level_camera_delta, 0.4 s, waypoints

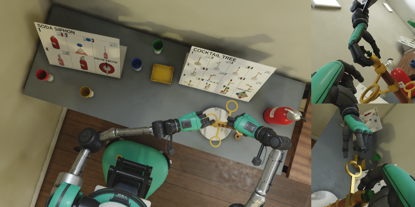R 352 1051 -37, 1 100 1, -82 0 58, 26, tips 15 26 123, 23 67 124, 6 67 124, -10 40 64, -21 40 57. L 231 1090 -19, 69 71 15, -69 71 -15, 40, tips 15 -9 124, 15 -84 125, 7 -44 74, -10 -40 66, -21 -39 59. Base. Camera 1414, 1 100 6, 100 -1 0

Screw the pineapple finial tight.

R498499501500500500508t500496501i501503501m500504502r500500502l500500502 L497499501500500500499t500500500i500500500m500501499r500500499l500500500 B500500500
